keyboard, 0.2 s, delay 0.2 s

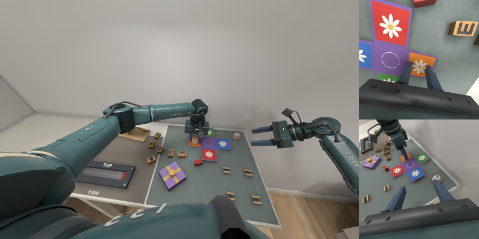R 337 410 357, -70 62 36, 45 0 89, 70. L 83 500 415, 1 100 1, -99 1 15, 34. Base. Camera 1334, 0 65 76, 100 0 0

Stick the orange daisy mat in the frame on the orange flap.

L> r7
